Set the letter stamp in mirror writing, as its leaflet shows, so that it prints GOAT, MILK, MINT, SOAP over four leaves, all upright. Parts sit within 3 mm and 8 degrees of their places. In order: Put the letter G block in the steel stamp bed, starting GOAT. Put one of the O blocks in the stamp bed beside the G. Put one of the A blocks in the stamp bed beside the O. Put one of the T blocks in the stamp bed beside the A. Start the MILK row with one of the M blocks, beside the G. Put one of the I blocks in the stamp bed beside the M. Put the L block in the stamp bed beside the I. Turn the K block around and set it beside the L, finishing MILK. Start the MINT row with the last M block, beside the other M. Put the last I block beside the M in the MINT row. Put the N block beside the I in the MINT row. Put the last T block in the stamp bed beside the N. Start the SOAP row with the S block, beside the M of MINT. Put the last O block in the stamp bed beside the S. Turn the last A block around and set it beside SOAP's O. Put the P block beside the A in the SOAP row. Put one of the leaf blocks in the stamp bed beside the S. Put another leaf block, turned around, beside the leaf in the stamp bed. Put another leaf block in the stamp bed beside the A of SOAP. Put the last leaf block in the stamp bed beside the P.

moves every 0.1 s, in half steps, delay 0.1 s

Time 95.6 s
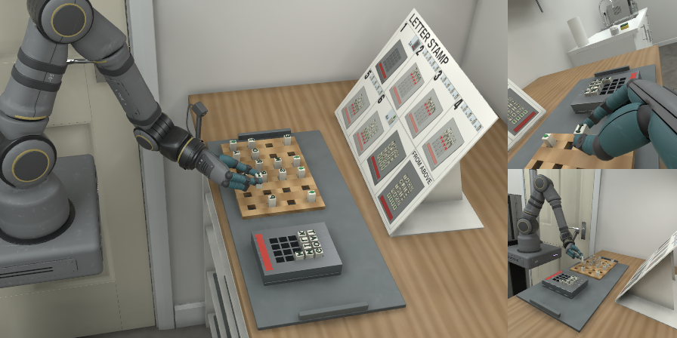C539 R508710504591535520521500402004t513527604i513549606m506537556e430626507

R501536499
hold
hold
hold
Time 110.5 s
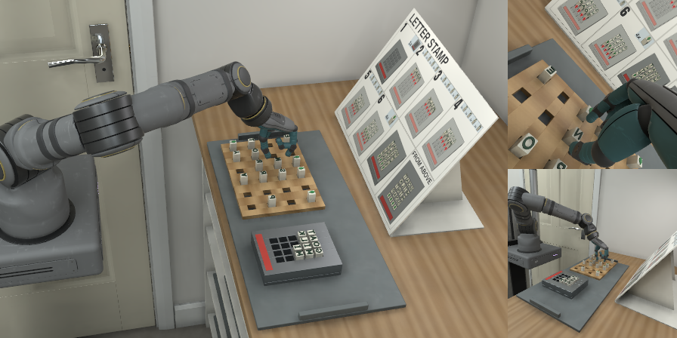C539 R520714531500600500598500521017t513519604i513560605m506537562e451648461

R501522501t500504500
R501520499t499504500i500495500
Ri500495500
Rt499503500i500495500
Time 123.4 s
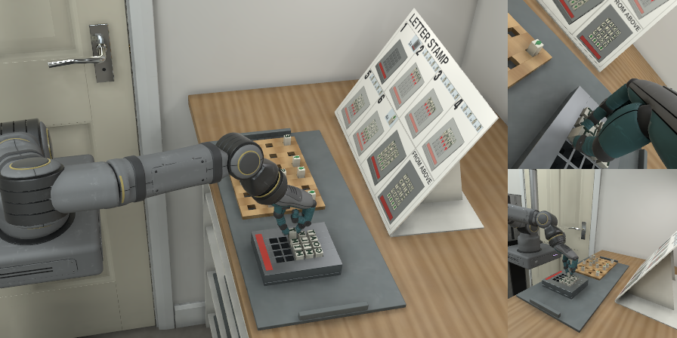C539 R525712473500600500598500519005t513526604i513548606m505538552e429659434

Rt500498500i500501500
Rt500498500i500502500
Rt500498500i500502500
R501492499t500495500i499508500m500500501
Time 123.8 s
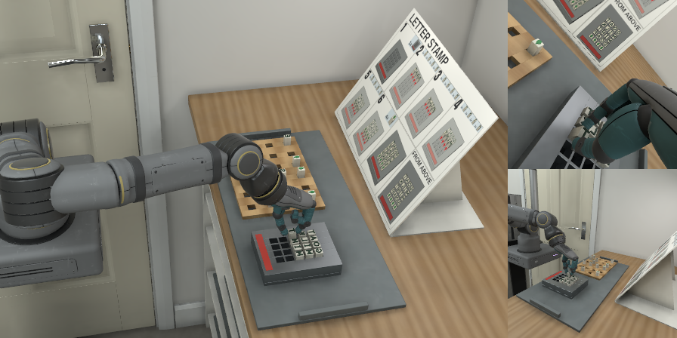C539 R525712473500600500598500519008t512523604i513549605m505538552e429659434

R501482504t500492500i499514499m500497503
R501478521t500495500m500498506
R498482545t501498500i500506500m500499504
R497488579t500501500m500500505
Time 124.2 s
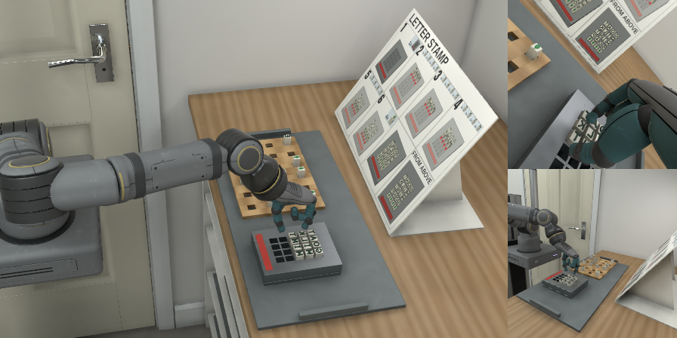C539 R525710476500600500598500519019t512517604i513562605m505536557e429658434

R496490605499498501500m500501505
R494494626i500499500e545474540
R492500636e553476546
R492508641500498500500
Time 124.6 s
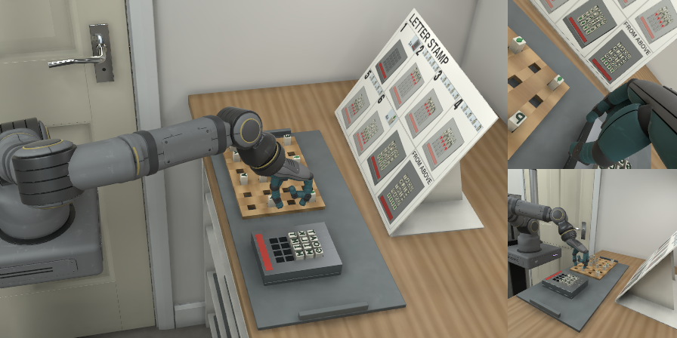C539 R524709493499600500598501519018t512518604i513561605m505537562e436654440

R492514641m500500501
R494520631501498499500
R493522616
R494520588501498499500
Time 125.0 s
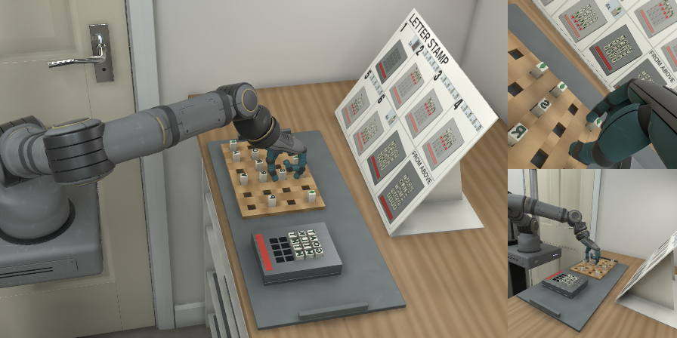C539 R523712514500600500598500520018t512518604i513561605m505537562e445651450

R496516561
R497508535500498500500
R499504517
hold
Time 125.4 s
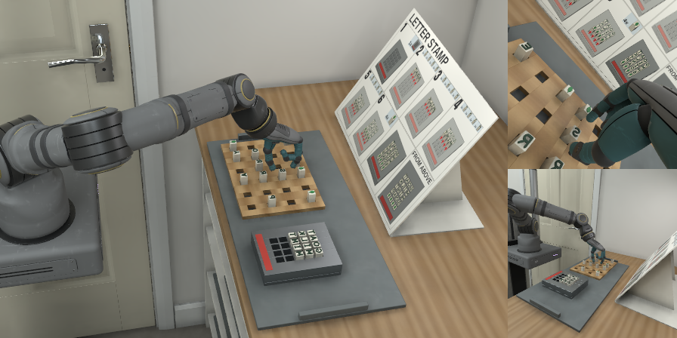C539 R522714522500600500598500521018t512518604i513561605m505537562e449650454

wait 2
R500510500t500502500i500498500
R501518499t500505500i500495500
R503522500e507512499
R503518500t500504500i500495500e506512497
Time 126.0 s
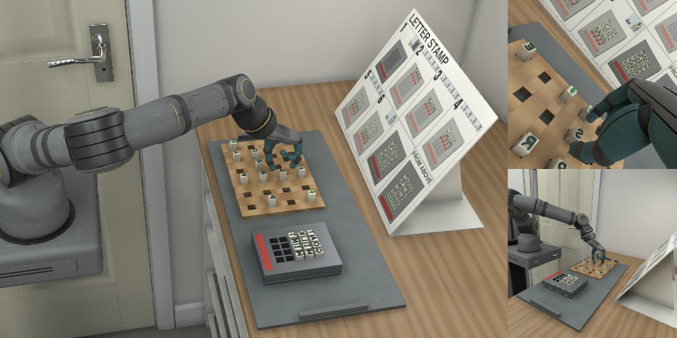C539 R522715522500600500598500521014t513521604i513559605m505537562e449651454

Rt500504500i500495500
R500506500t500504500i500495500
Ri500495500
Rt500504500i500495500
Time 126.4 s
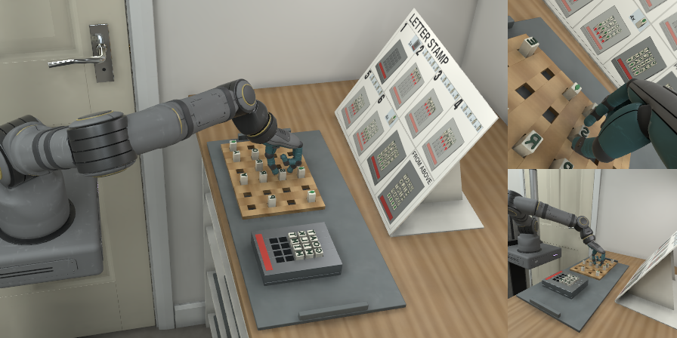C539 R522717522500600500598500521007t513525604i513553605m505537562e450652454

Rt500504500i500495500
R501498499t500502500
R501486499t501503499i501496499m500500499
R500472497t501507498i502492497m500500497
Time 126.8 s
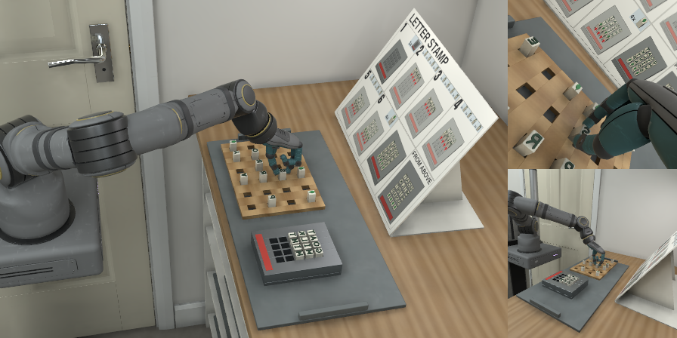C539 R522717522500600500598500521004t513527605i513550606m505537562e450652454

R500454492t501511496i502489495
R499444482m500500497
R500448462t501512496i501489496m500500497
R501462439
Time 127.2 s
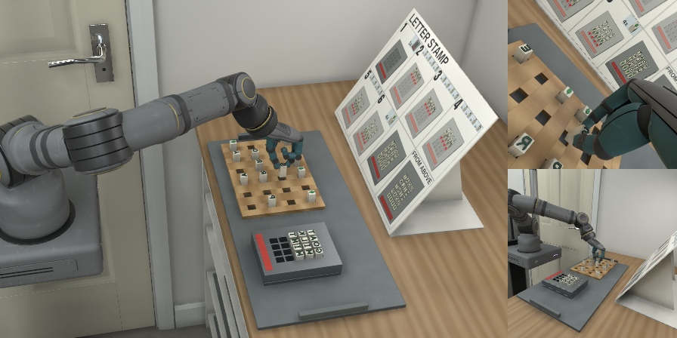C539 R523710520500600500598500521003t513528604i513549605m505537559e447650453

R502474411i502490497m500500497e455506452
R501480387500502500500e446512441
R502482370e439518437
R502486364i501489496m500500498e437520441
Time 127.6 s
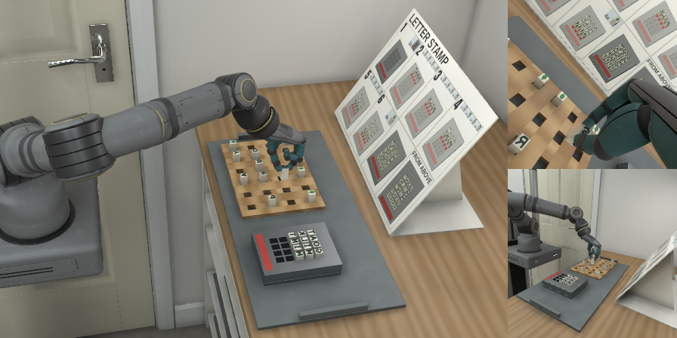C539 R523706507500600500598500521003t513528604i514549605m505537556e439651444

R501490363500502500500e438524445
R501494363e444528451
R501498363500502500500t501511497m500500498e448532456
R502502364
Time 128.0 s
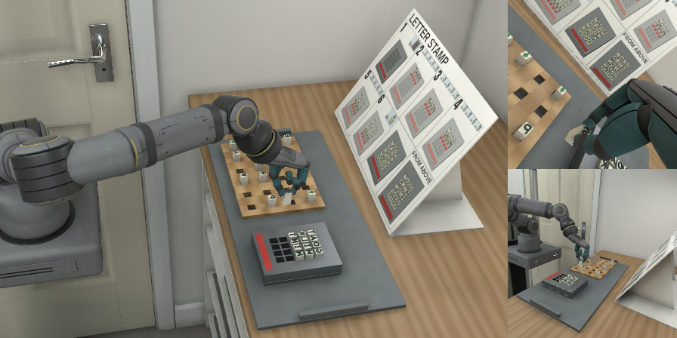C539 R523704486500600500598500520003t513528604i513549605m505537555e430655436

R502506376500502500500
R501508390
R502508417
R502508441499502501500
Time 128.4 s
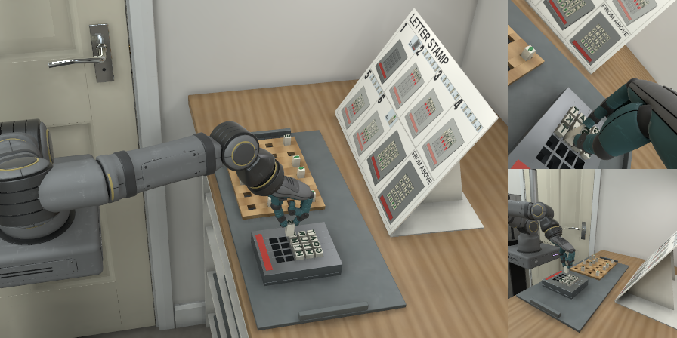C539 R524705467500600500598500519003t513528604i513549605m505537553e424660431

R501514466
R501522483
R500520494
hold
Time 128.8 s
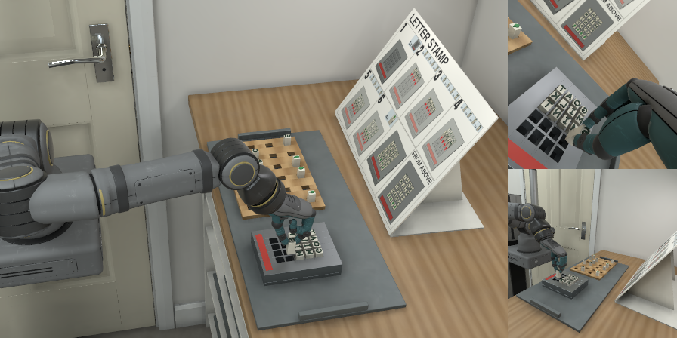C539 R524708461500600500598500518003t513528604i513549605m505537553e424662431

hold
hold
hold
R501504501
R501508501
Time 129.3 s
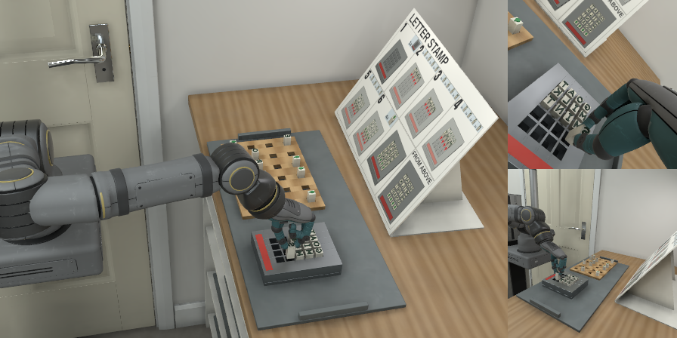C539 R524709461500600500598500518003t513528604i513549605m505537553e424662431

R501512501
R501514501
R501514501
R500514503
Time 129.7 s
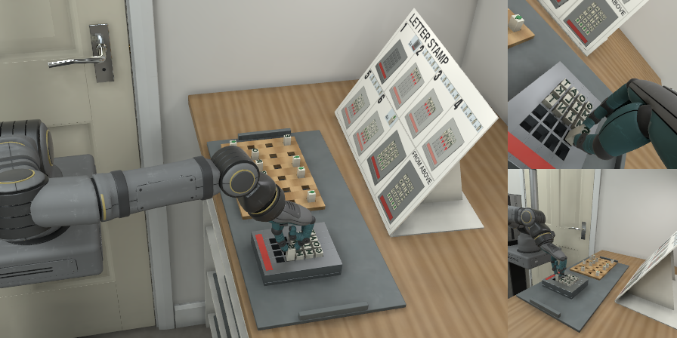C539 R524711461500600500598500518003t513528604i513549605m505537553e424662430

hold
hold
R500502500
hold
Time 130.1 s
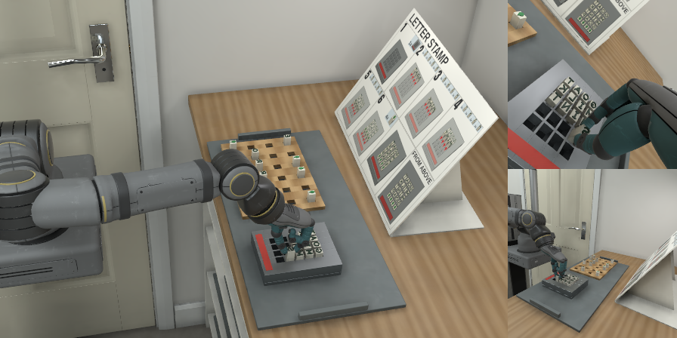C539 R524712461500600500598500518003t513528604i513549605m505537553e424662430

hold
R501502501t501506498i501494498
R501502501t499500500i500499500
Rt500499500i500501500
R500502500t500498500i500502500
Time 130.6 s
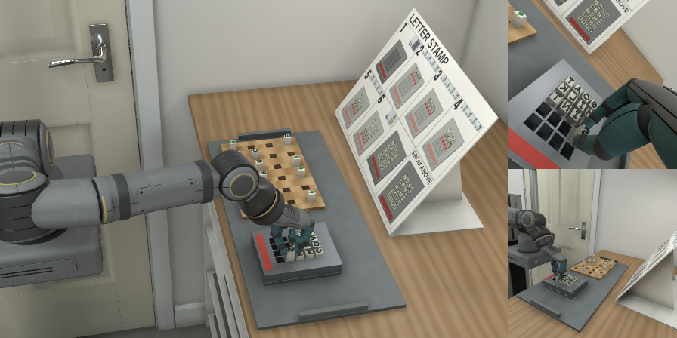C539 R524712461500600500598500518005t512526605i513550606m505537553e424663430

Ri500502500
R501500499t500497500i499503500
R501492499t500492500i499510500m500500503
R501484504t500493500i499512500
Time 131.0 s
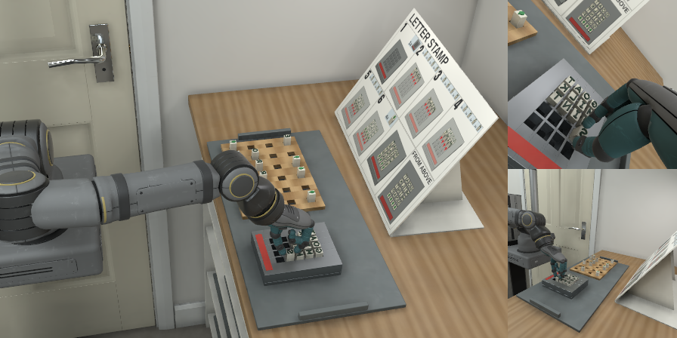C539 R524712461500600500598500518008t512524604i513552605m505537553e424663430

R498480521m500498505
R493484545i500503500m500500505
R487488575500498500500m500500505
R482490598i500498500m500501504
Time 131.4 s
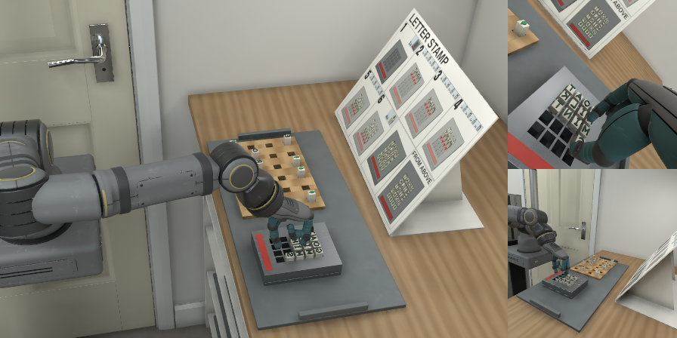C539 R523710466500600500598500518018t512518604i512562605m505536560e424660431

R479492618m500500502
R477494628i500499500m500500502e527466526
R475496635
R475500635500498500500
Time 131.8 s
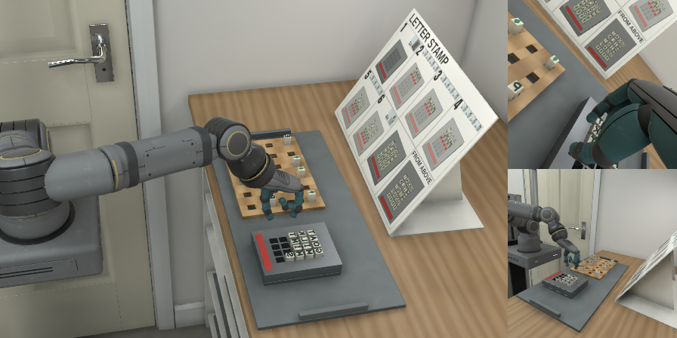C539 R519709485500600500598500519018t512518604i512561605m505536562e428655435

R475502635
R475504635
R475508635
R474510636e560480559
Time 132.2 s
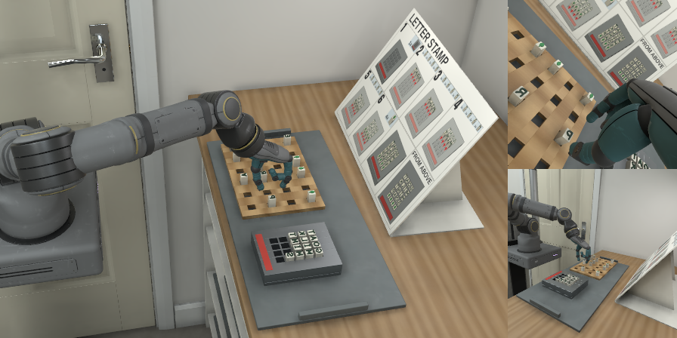C539 R515709506500600499598500520018t512518604i512561605m505536562e436649443

R474514636501498499500
R475516632
R477516622
R480516608500498500500
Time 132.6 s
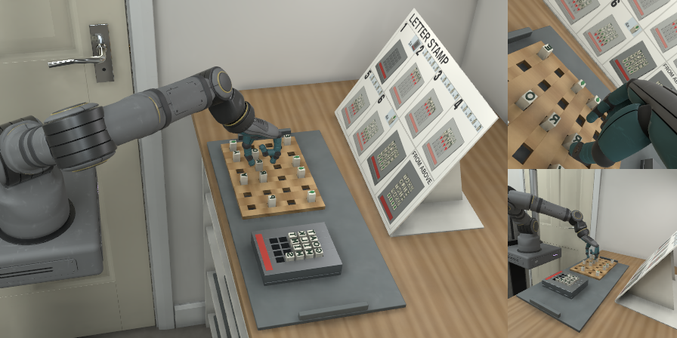C539 R511711524500600500598500520018t512518604i512561605m505536562e443647451

R484512583
R489510559
hold
R498502515
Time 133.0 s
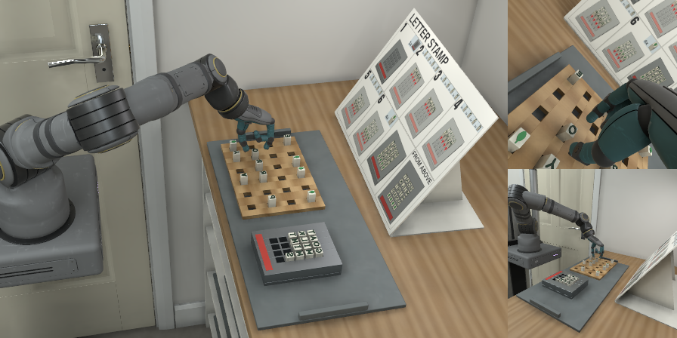C539 R509713537500600500598500521018t512518604i512561605m505536562e450646461

hold
hold
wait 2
R500508500t500505500i500494500
R500518500
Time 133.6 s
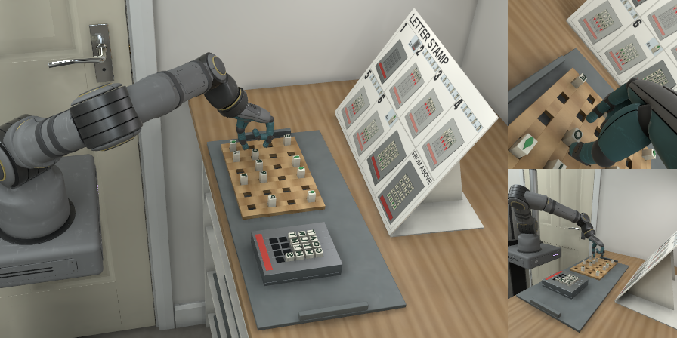C539 R509714538500600500598500521018t512518604i512561605m505536562e451646462

R500522500i500494500
R501518499t500504500i500494500
R500512497t500504500i501494500
Rt500504500i501494500
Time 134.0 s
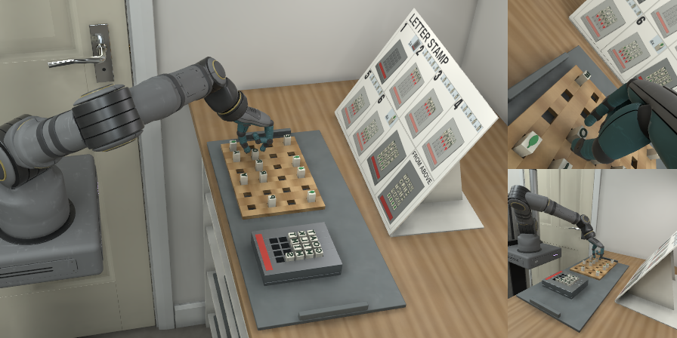C539 R509716539500600500598500521010t513523604i512555606m505536563e451647462

Rt500504500i501494500
Rt500504500i501494500
Rt500502500i500496499
R500498500t501506498i501493497m500500498
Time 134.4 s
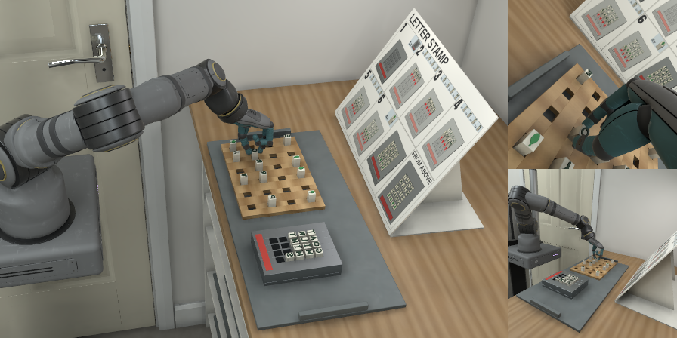C539 R509717538500600500598500521004t513526605i513549607m505536563e451647462

R500488500t501510496i502489495m500500497e500504494
R501474499t501511496
R503454492t501512496i502489496m500500497
R504442480t501512497m500500497
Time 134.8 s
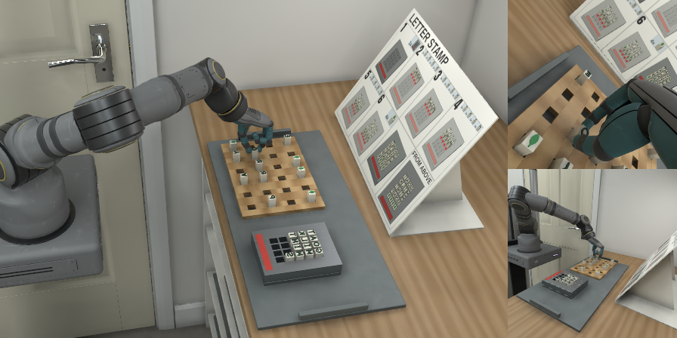C539 R509716538500600500598500521003t513527604i514548605m505537560e451647462

R507448461
R512462437m500500497
R518476407
R523482383500502500500e446514427
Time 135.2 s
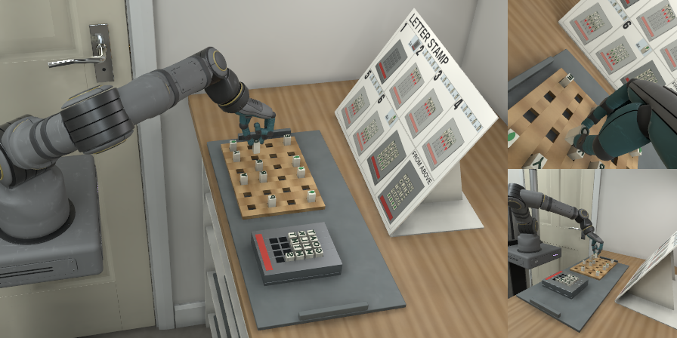C539 R510708532500600500598500521003t513527604i514548605m505537557e446645456

R525484368m500500498
R525486359
R527490358
R527492358500502500500m500501498
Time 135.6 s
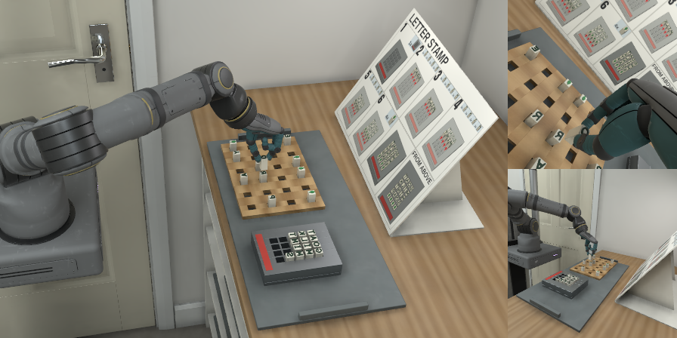C539 R514705512500600500598500521003t513527604i514548605m506537555e436648444

R527496358
R527498358
R527502358500502500500
R525504359e465544462
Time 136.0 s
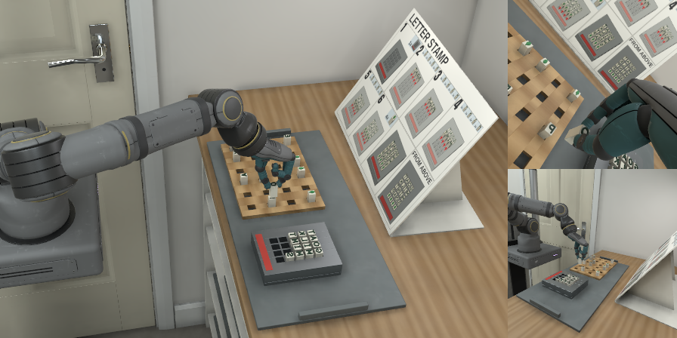C539 R518704490500600500598500520003t513527604i514548605m506538553e428653436

R525506371e473542468
R520508386499502501500e480538475
R517508413
R511508438
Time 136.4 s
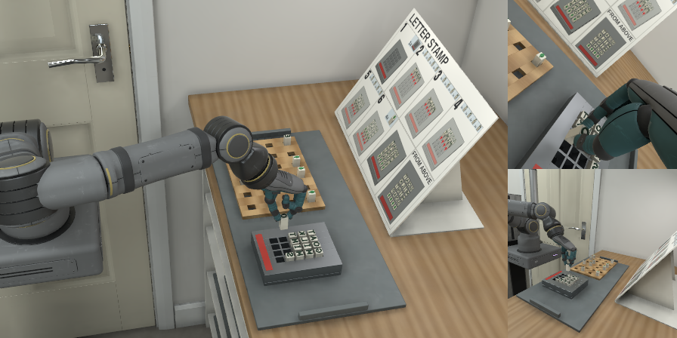C539 R522705471500600500598500519003t513527604i514548605m506538553e424660432

R507514466
R503520483
R502518496
R501512499
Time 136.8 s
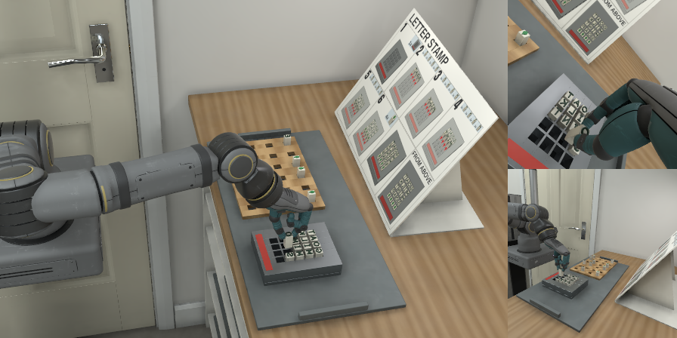C539 R523708464500600500598500519003t513527604i514548605m506538553e424662431

hold
Rt502511496
hold
hold
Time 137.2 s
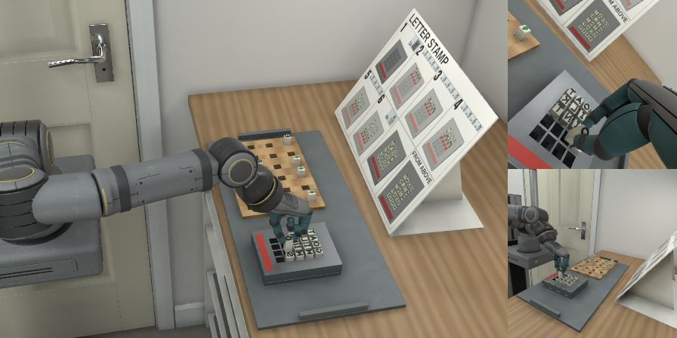C539 R523709464500600500598500519003t513527604i514548605m506538553e424662431

R501504501500504500500
R500508503500506500500
R500512503
R501512501
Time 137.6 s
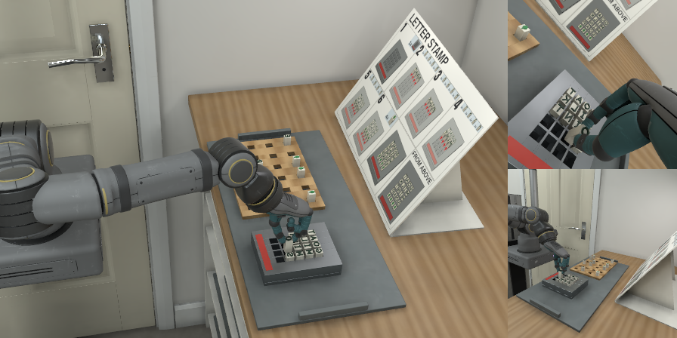C539 R523709464500600500599500517003t513527604i514548605m506538553e424661431

R500514500
R500514500
hold
hold
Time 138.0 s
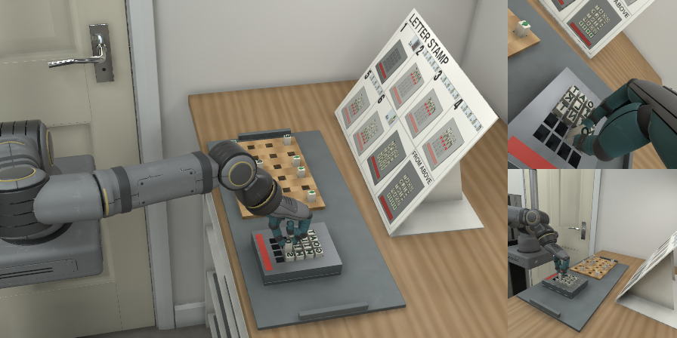C539 R523712465500600500599500516003t513527604i514548605m506538553e424662431

hold
hold
R501502501t502508498i501491497
R501504501t501503499i500497499
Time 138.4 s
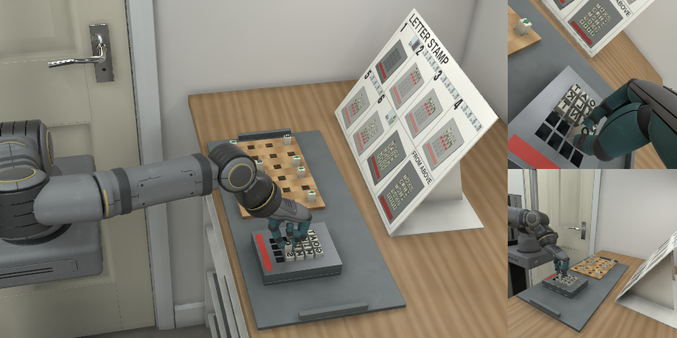C539 R523712465500600500599500516003t513527604i514548605m506538553e424662431

Rt500499500i500501500
Rt500499500i500501500
Rt500498500i500502500
R501500499t500498500i500503500
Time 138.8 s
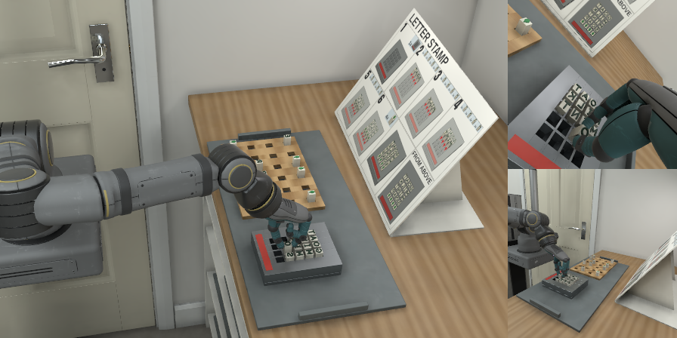C539 R523712465500600500599500516006t513525604i514550606m506538553e424662431

R501492499t500494500i500508500m500500501
R500484503500498500500t500492500i500512500m500500503
R495480515500486500500t500495500i499510500m500499504
R487482533500472500500t500498500i499504500m500500505
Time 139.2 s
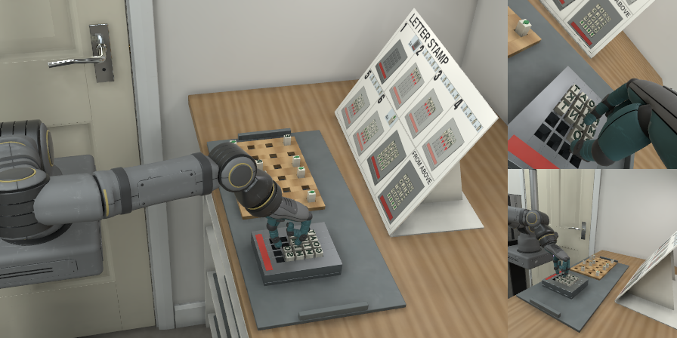C539 R523711465500600500598500518018t513518604i514560605m506537555e424662431

R482488552500456500500m500500505e509552486
R482492552500456500500m500500505e521602481
Rm500499504e523606484
hold
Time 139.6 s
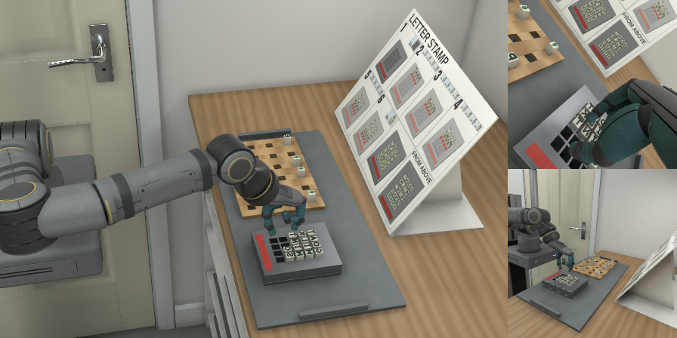C539 R520709472500600500593500538018t513519604i513560606m506537561e426673428

hold
hold
hold
hold
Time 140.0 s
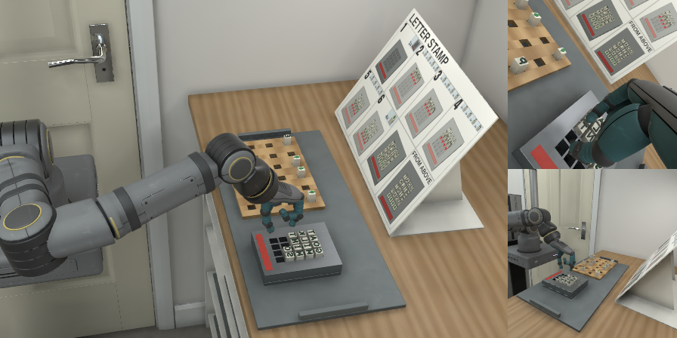C539 R520709473500600500592500540017t513519604i513560606m506536562e427677428

R500494506505502490500
R499488514509504481500
R499482523514508468500
R499476531517510457500
R499472537520510448500e447544484
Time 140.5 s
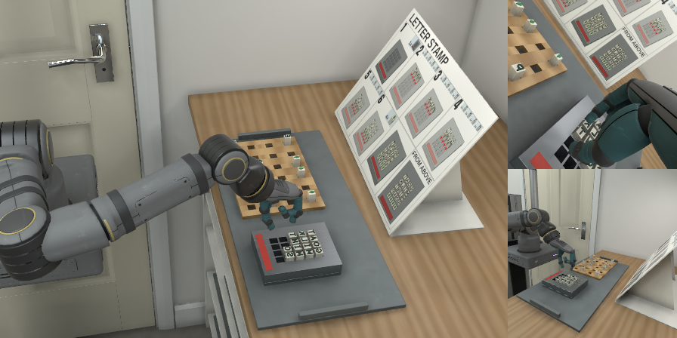C539 R520708474508600503592492538017t513519604i513560606m506536562e424678427

R497468544522508444500
R495468548522502441500
R495468551522498441500
R494470555520492446500e462552497
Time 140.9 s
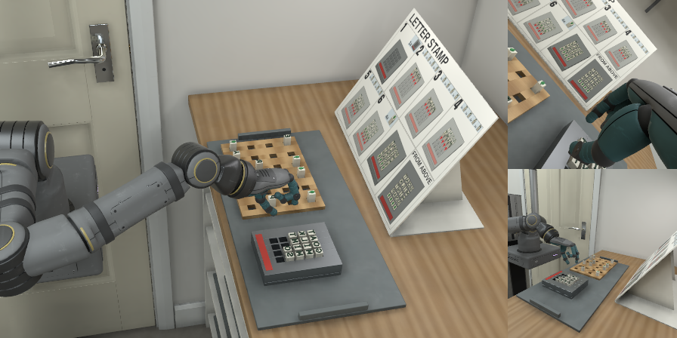C539 R521703482539591514586459530017t513519604i513560606m506536562e414688425

R491474558520484451500e470536500
R488482563517472460500e479496498
R483490564514462471500e487454495
R481500562508454485500
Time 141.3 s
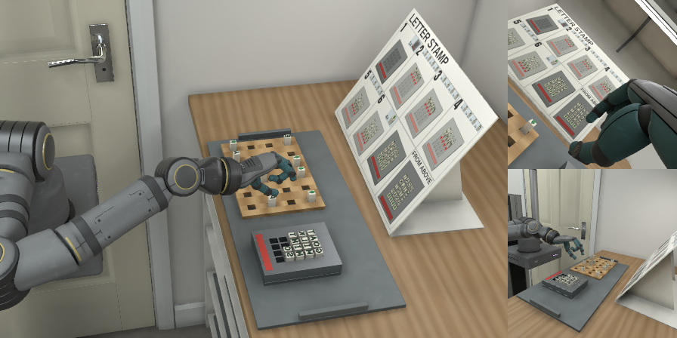C539 R520698491559576527569435532017t513519604i513560606m506536562e411690424

R482506555503450497500
R483510549495448507500e542250560
R484512542490446515500e559252596
R483514540482444519500e569298616
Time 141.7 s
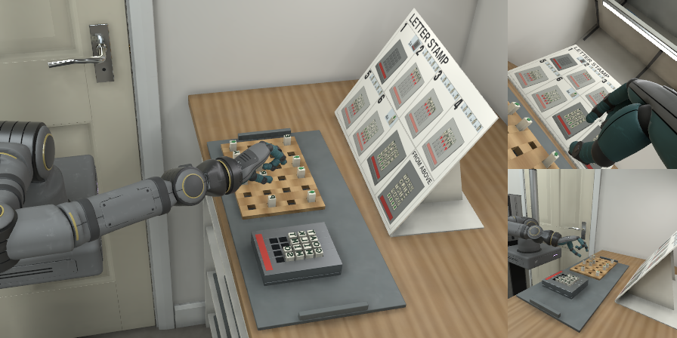C539 R517699499553574542558432545017t513519604i513560606m506536562e413668426

R479518539477440522500
R477520537471440522500
R476522536465440521500
R477522535463442518500
